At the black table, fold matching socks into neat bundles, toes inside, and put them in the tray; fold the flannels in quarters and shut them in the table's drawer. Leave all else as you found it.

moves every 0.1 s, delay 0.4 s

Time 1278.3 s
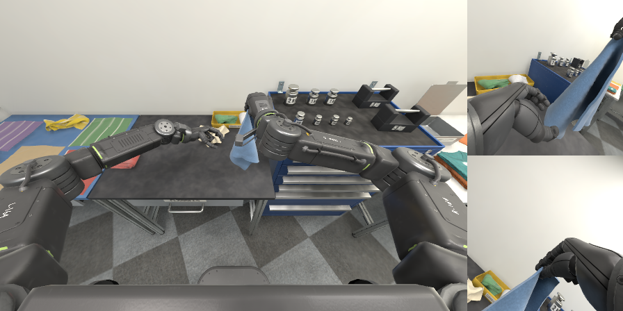C550 R512571356487571570488429569000t509537605i521542606m506550607r492536547l481535543e594572297 L485611360579553469463500407037t513486604i520436605m505436606r492466555l482467550e400573292 E500550

hold
hold
hold
hold
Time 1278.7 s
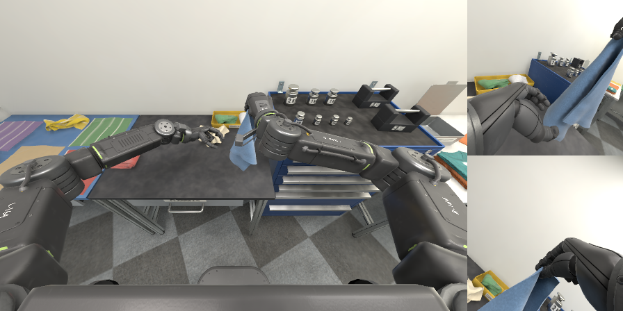C550 R512571356487571570488429570000t509537605i521542606m506550607r492536547l481535543e594572297 L485611360579553469463500407037t513486604i520436605m505436606r492466555l482467550e400573292 E500550

hold
hold
hold
hold
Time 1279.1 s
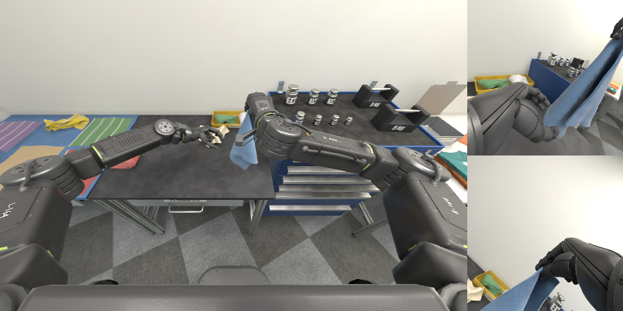C550 R512571356487571570488429570000t509537605i521542606m506550607r492536547l481535543e594572297 L485611360579553469463500407037t513486604i520436605m505436606r492466555l482467550e400573292 E500550

hold
hold
hold
hold
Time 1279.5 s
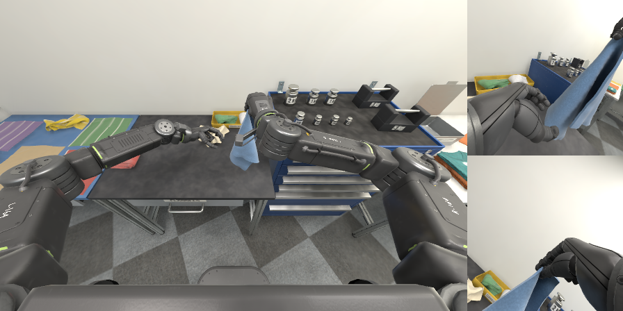C550 R512571356487571570488429569000t509537605i521542606m506550607r492536547l481535543e594572297 L485611360579553469463500407037t513486604i520436605m505436606r492466555l482467550e400573292 E500550

hold
hold
hold
hold
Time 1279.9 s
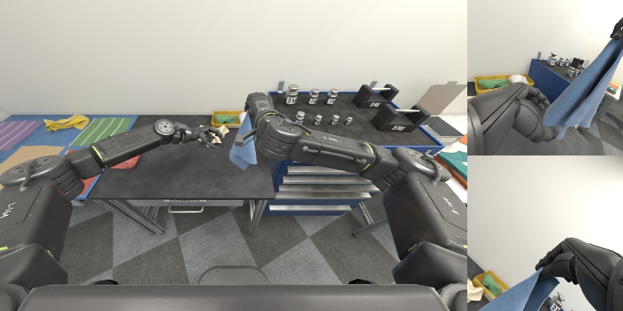C550 R512571356487571570488429569000t509537605i521542606m506550607r492536547l481535543e594572297 L485611360579553469463500407037t513486604i520436605m505436606r492466555l482467550e400573292 E500550

hold
hold
hold
hold
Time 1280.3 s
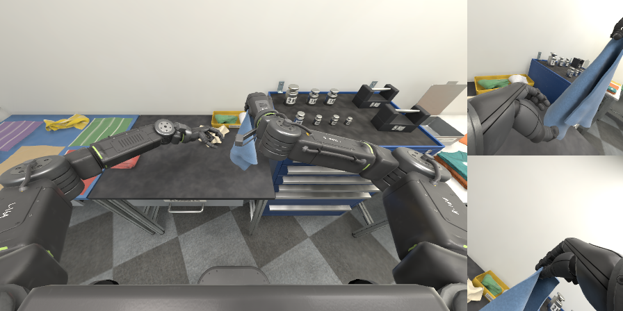C550 R512571356487571570488429569000t509537605i521542606m506550607r492536547l481535543e594572297 L485611360579553469463500407037t513486604i520436605m505436606r492466555l482467550e400573292 E500550

hold
hold
hold
hold
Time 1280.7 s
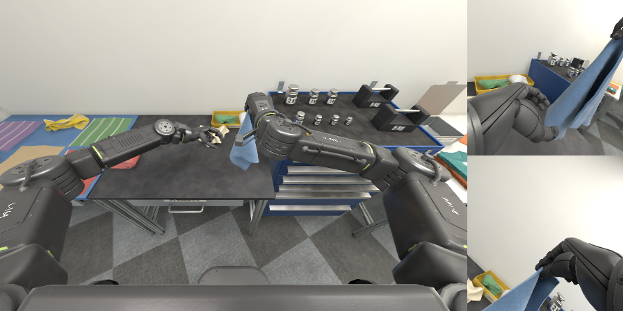C550 R512571356487571570488429570000t509537605i521542606m506550607r492536547l481535543e594572297 L485611360579553469463500407037t513486604i520436605m505436606r492466555l482467550e400573292 E500550

hold
hold
hold
hold
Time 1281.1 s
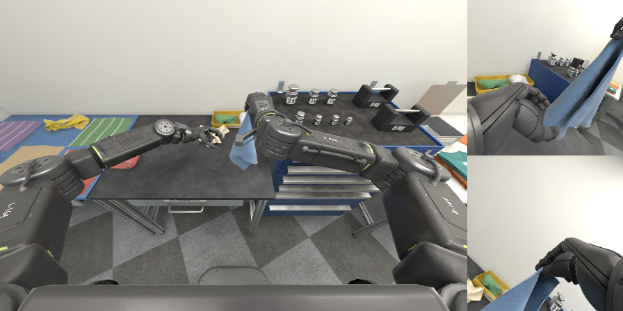C550 R512571356487571570488429570000t509537605i521542606m506550607r492536547l481535543e594572297 L485611360579553469463500407037t513486604i520436605m505436606r492466555l482467550e400573292 E500550

hold
hold
hold
hold
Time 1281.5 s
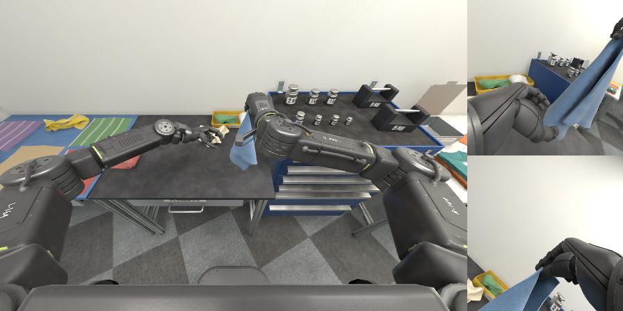C550 R512571356487571570488429570000t509537605i521542606m506550607r492536547l481535543e594572297 L485611360579553469463500407037t513486604i520436605m505436606r492466555l482467550e400573292 E500550

hold
hold
hold
hold
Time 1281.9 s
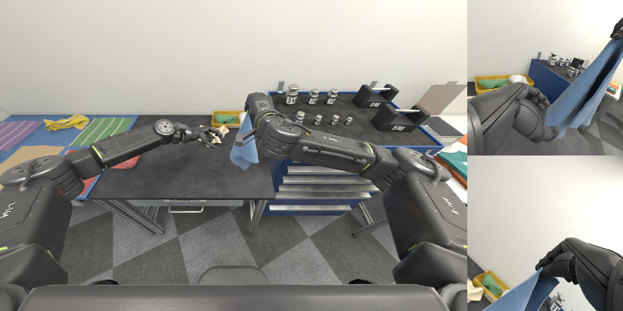C550 R512571356487571570488429570000t509537605i521542606m506550607r492536547l481535543e594572297 L485611360579553469463500407037t513486604i520436605m505436606r492466555l482467550e400573292 E500550

hold
hold
hold
hold
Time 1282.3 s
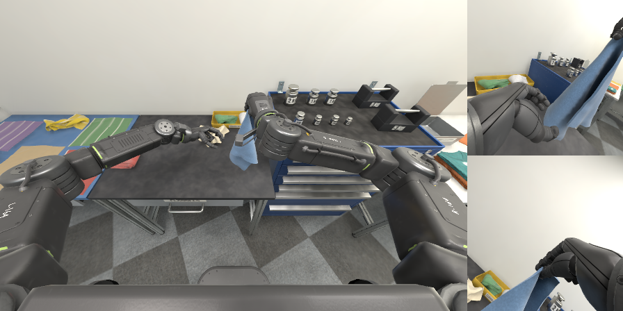C550 R512571356487571570488429570000t509537605i521542606m506550607r492536547l481535543e594572297 L485611360579553469463500407037t513486604i520436605m505436606r492466555l482467550e400573292 E500550

hold
hold
hold
hold
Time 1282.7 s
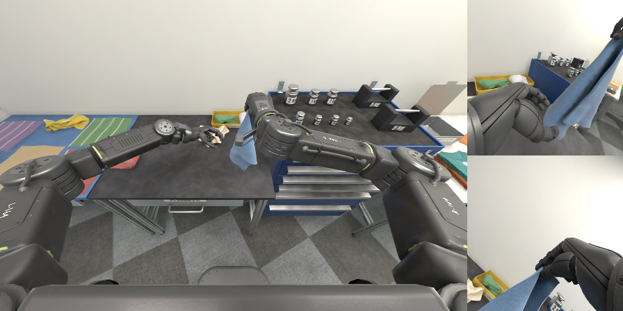C550 R512571356487571570488429569000t509537605i521542606m506550607r492536547l481535543e594572297 L485611360579553469463500407037t513486604i520436605m505436606r492466555l482467550e400573292 E500550

hold
hold
hold
L504500495499500498500t500497500i500503500m500504499
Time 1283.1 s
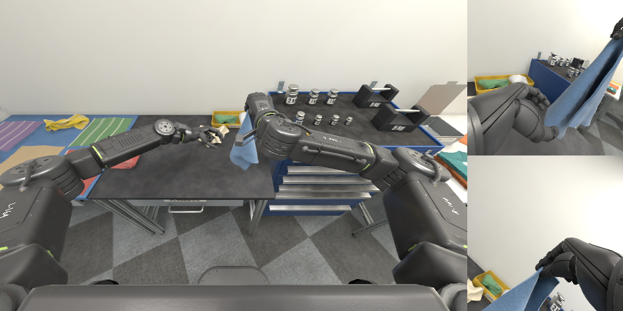C550 R512571356487571570488429569000t509537605i521542606m506550607r492536547l481535543e594572297 L485611360579553469463500407037t513486604i520436605m505436606r492466555l482467550e400573292 E500550

L508501492499500497500i500501500m500502499
L512502488498500495500t500492499i500503500m500504499r500500499l500500499
L515503487498500494500t500497500i500503500m500503500r500500501l501500500
L517504485497500493500t500496500i500502500m500502500r500500499l500500499
L519505485497500493500t500501501r500500501l500500501
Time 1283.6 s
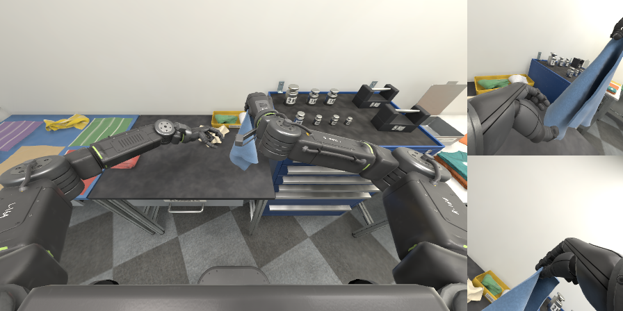C550 R512571356487571570488429570000t509537605i521542606m506550607r492536547l481535543e594572297 L486611359580552469463500407033t513484604i520438605m505438605r492466555l482467550e400573291 E500550

L521506486498500494500t500498500i500501500m500501500r500500499
L522506487498500495500t501492498i500504499m500504499r500500498l500500499
L522506489499500496500t500501500i500500501m500500501r500499500l501500500
L521505491499500496500i500499501r500500501
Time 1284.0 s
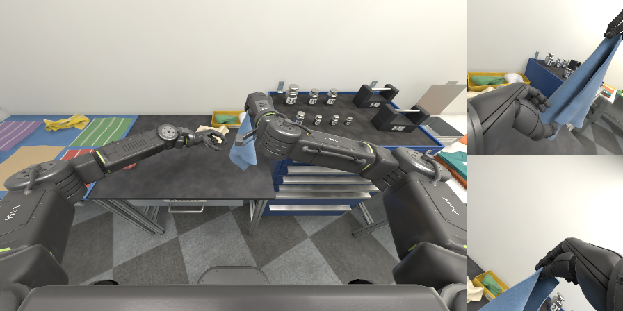C550 R512571356487571570488429570000t509537605i521542606m506550607r492536547l481535543e594572297 L490612356583546468463500407027t513480604i520440605m505441605r492466555l482467549e401577290 E500550

L519505492499500497500m500498501l500500501
L516504494499500497500
L511503495
hold
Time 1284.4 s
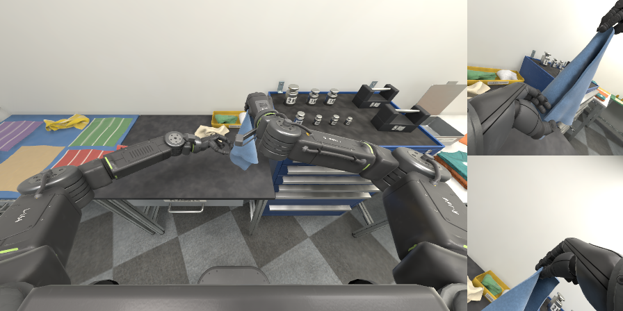C550 R512571356487571570488429570000t509537605i521542606m506550607r492536547l481535543e594572297 L497614352585541467463500407022t513477604i520442605m505442605r492466555l482467550e404581290 E500550

hold
hold
hold
hold
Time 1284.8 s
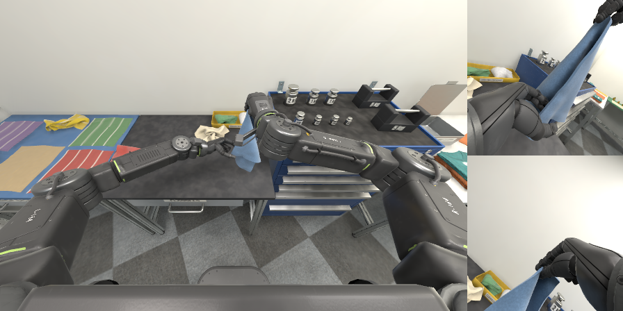C550 R512571356487571570488429570000t509537605i521542606m506550607r492536547l481535543e594572297 L502615350586538466463500407027t513481604i520441606m505441606r492466556l482467550e406584291 E500550

hold
hold
hold
hold
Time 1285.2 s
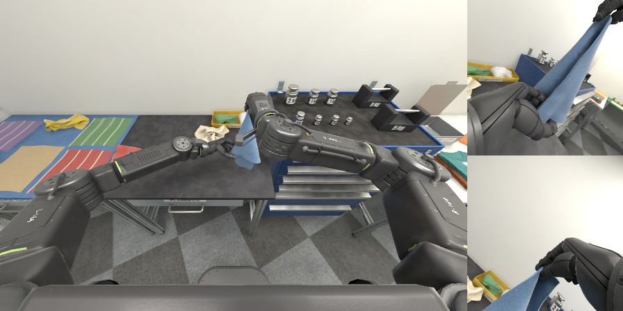C550 R512571356487571570488429569000t509537605i521542606m506550607r492536547l481535543e594572297 L502615350586538466463500407027t513481604i520441606m505441606r492466556l482467550e406584291 E500550

hold
hold
hold
hold
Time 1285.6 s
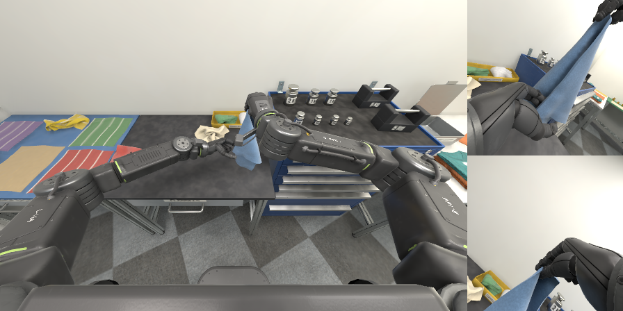C550 R512571356487571570488429569000t509537605i521542606m506550607r492536547l481535543e594572297 L502615350586538466463500407027t513481604i520441606m505441606r492466556l482467550e406584291 E500550

hold
hold
hold
hold
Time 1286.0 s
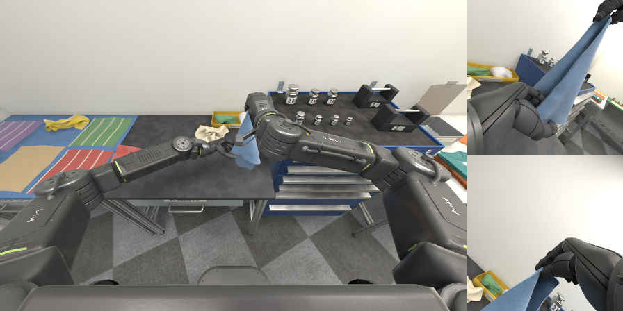C550 R512571356487571570488429569000t509537605i521542606m506550607r492536547l481535543e594572297 L502615350586538466463500407027t513481604i520441606m505441606r492466556l482467550e406584291 E500550

hold
hold
hold
hold
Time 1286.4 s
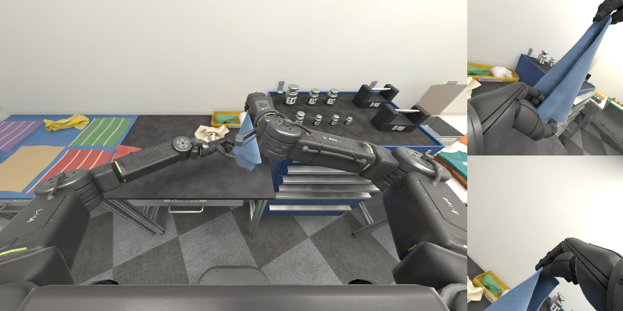C550 R512571356487571570488429570000t509537605i521542606m506550607r492536547l481535543e594572297 L502615350586538466463500407027t513481604i520441606m505441606r492466556l482467550e406584291 E500550

hold
hold
hold
hold
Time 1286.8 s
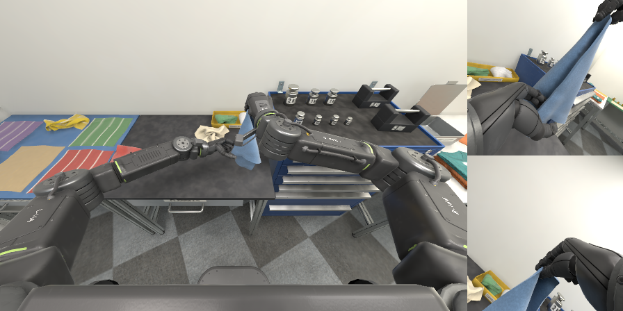C550 R512571356487571570488429570000t509537605i521542606m506550607r492536547l481535543e594572297 L502615350586538466463500407027t513481604i520441606m505441606r492466556l482467550e406584291 E500550

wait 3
L502496500t500496500i500506499m500505499
L503494501t500495500
L503494501i500506500m500505500
Lt500496500i500504500m500504500
Lt500496500i500504500m500504500
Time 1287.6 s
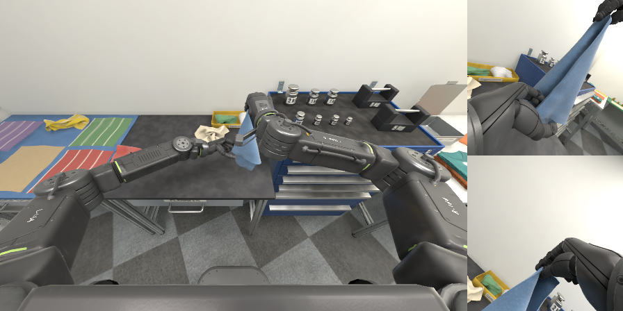C550 R512571356487571570488429570000t509537605i521542606m506550607r492536547l481535543e594572297 L502615350586538466463500407026t513480604i520442606m505442605r492466556l482467550e406584291 E500550

Li500505500m500505500
Lt500496500i500505500m500504500
Lt500496500i500505500m500505500
Lt500496500i500505500m500505500
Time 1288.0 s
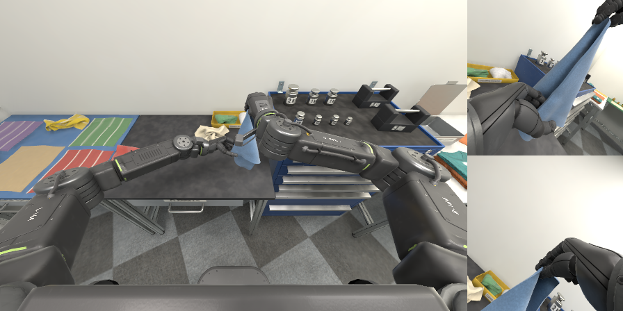C550 R512571356487571570488429570000t509537605i521542606m506550607r492536547l481535543e594572297 L503614351586538466463500407015t513475604i520448605m505447605r492466556l482467550e406583291 E500550

Lt500496500i500505500m500505500
Lt500496500i500506499m500505500
Lt500495500i500506499m500505500
Lt500493499i500506498m500506499
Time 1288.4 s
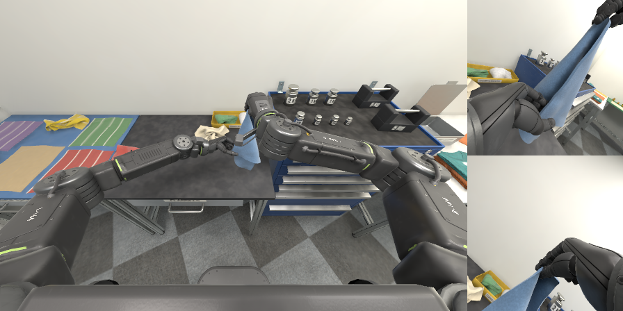C550 R512571356487571570488429570000t509537605i521542606m506550607r492536547l481535543e594572297 L503614351586538466463500407005t513471604i520454605m505453605r492466556l482467550e406583291 E500550

Lt500494499m500504499
Lt501489497i498505499m499505498r500500499l500500499
Lt501483495i496507498m499507496r500500497l501500498
Lt502479492i496509496m499509494
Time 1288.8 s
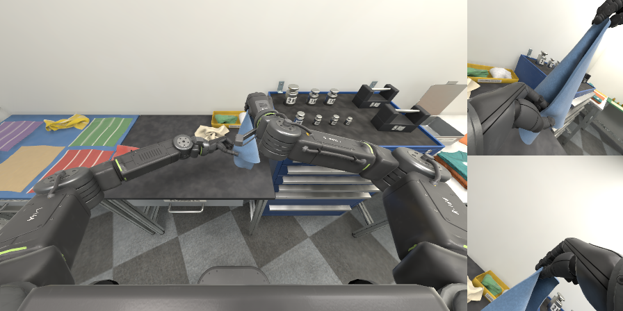C550 R512571356487571570488429569000t509537605i521542606m506550607r492536547l481535543e594572297 L503614351586538466463500407000t513470606i521457606m506457606r492466556l482467550e406583291 E500550

Lm499510494l501500498
Lm498510495r500500498l501500498
Lr500500498
Lr500500498l500500498
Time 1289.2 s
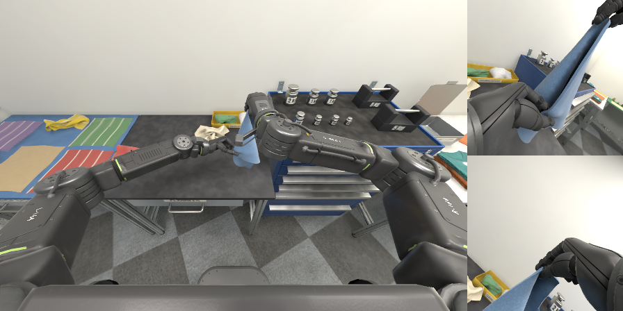C550 R512571356487571570488429569000t509537605i521542606m506550607r492536547l481535543e594572297 L503614351586538466463500407000t512469606i521458606m506458606r492466553l482467549e406583291 E500550

Lt502480493r500500498l500500498
Lr500500498
Lr500500498l500500498
Lr500499498
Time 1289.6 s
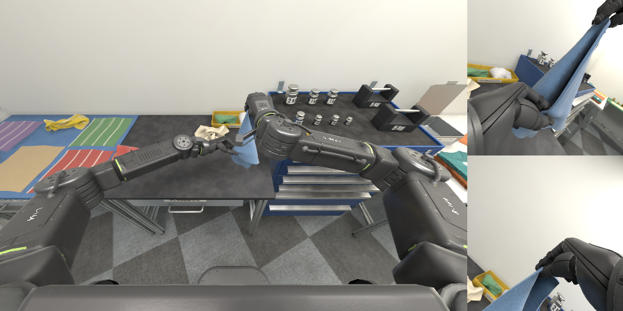C550 R512571356487571570488429569000t509537605i521542606m506550607r492536547l481535543e594572297 L503614351586538466463500407000t512469605i522459605m505458606r492466551l483467547e406583291 E500550

Ll500499499
Ll500499499
Lr499499499
Ll500499499
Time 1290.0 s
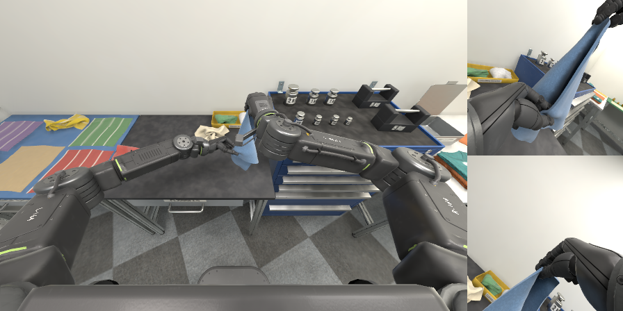C550 R512571356487571570488429569000t509537605i521542606m506550607r492536547l481535543e594572297 L503614351586538466463500407000t512469606i522459605m505458606r492467549l482467545e406583291 E500550

hold
Lr500499499
hold
hold
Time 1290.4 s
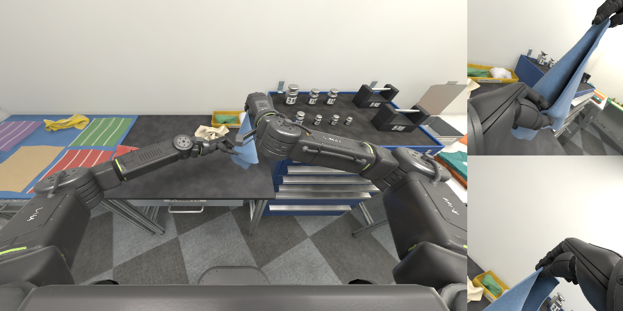C550 R512571356487571570488429569000t509537605i521542606m506550607r492536547l481535543e594572297 L503614351586538466463500407000t512469606i522459605m505458606r491465548l482466543e406583291 E500550

hold
hold
hold
hold
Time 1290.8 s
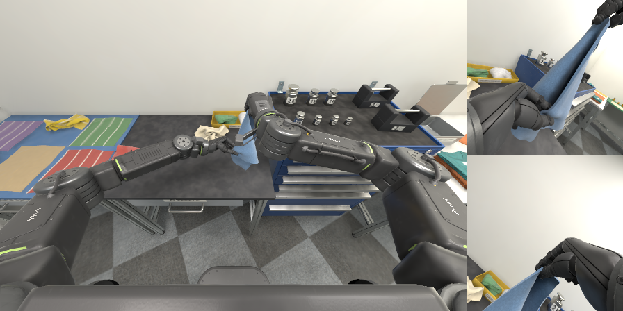C550 R512571356487571570488429569000t509537605i521542606m506550607r492536547l481535543e594572297 L503614351586538466463500407000t512469606i522459605m505458606r491464547l482465543e406583291 E500550

hold
hold
R502499498 L497498498502506502500
R504499497499500500500 L494496498505512504500
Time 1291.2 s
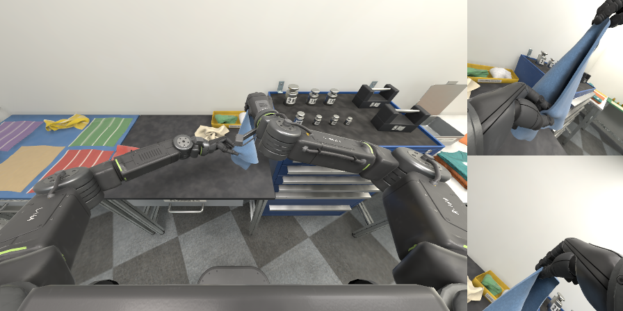C550 R512571356487571570488429569000t509537605i521542606m506550607r492536547l481535543e594572297 L503614351586538466463500407000t512469606i522459605m505458606r492464547l482465543e406583291 E500550

R506500496499499500500 L491494497507514507500
R507500495498499500500 L489493496509511508500
R508500495 L487493496510506508500
R507500494498499499500 L486492494512502508500
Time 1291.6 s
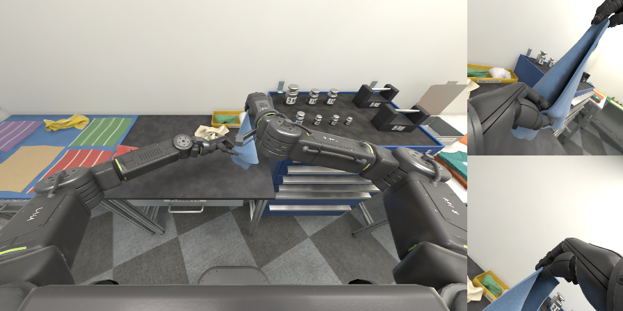C550 R513571356487571569488430570000t509537605i521542606m506550607r492536547l481535543e595572297 L502614351583541461457502410000t512469606i522459605m505458606r492464547l482465543e407583292 E500550

R507501493498499499500 L484491494513500508500
R508502493498499499500 L483490493514498509500
R508504493498499499500 L483489493514496510500
R509505493498498500500 L483489493515495510500
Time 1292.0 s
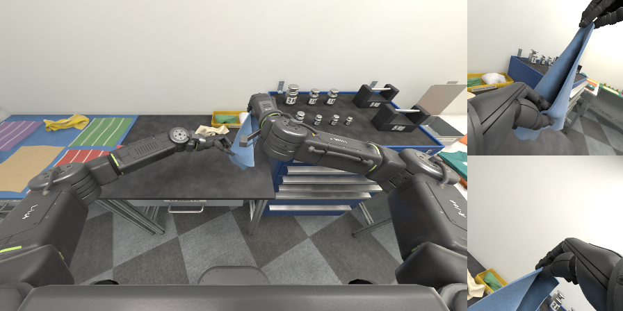C550 R515571355487572568487431571000t509537605i521542606m506550607r492536547l481535543e597571295 L498612350576551460450507414000t512469606i522459605m505458606r492464547l482465543e404579292 E500550

R509507492497498500500 L483488493515493510500
R508507492 L483489492515493511500
R507508493497499499500 L485489493514492510500e487456497
R506507493498499499500 L487490492512494508500e491460498
